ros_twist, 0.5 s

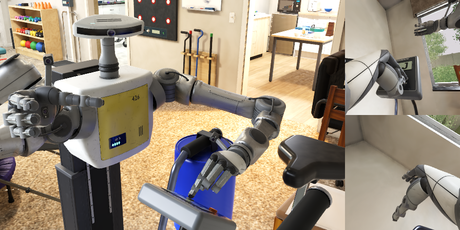R 496 -428 1413, 97 17 17, 15 -98 13, 104, tips 9 -10 133, 25 112 135, 7 113 135, -11 113 131. L 556 -181 1152, -16 -81 -57, -39 58 -71, 0, tips 23 -48 87, 19 -52 135, 6 -47 80, -11 -43 72. Camera 942 -688 1596, -61 69 -38, 75 67 1

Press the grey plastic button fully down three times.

right_twist: {linear: {x: 0.000, y: 0.000, z: 0.000}, angular: {x: 0.00, y: 0.00, z: 0.00}}
right_gripper: {position: 0.104}
right_thumb: {thumb_x: 0.000, thumb_y: 0.000, thumb_z: 0.000}
right_index: {index_x: 0.000, index_y: 0.000, index_z: 0.000}
right_middle: {middle_x: 0.000, middle_y: 0.000, middle_z: 0.000}
right_ring: {ring_x: 0.000, ring_y: 0.000, ring_z: 0.000}
left_twist: {linear: {x: 0.001, y: 0.082, z: 0.086}, angular: {x: 0.00, y: 0.00, z: 0.00}}
left_gripper: {position: 0.000}
left_thumb: {thumb_x: 0.000, thumb_y: 0.000, thumb_z: 0.000}
left_index: {index_x: 0.000, index_y: 0.000, index_z: 0.000}
left_middle: {middle_x: 0.000, middle_y: 0.000, middle_z: 0.000}
left_ring: {ring_x: 0.000, ring_y: 0.000, ring_z: 0.000}
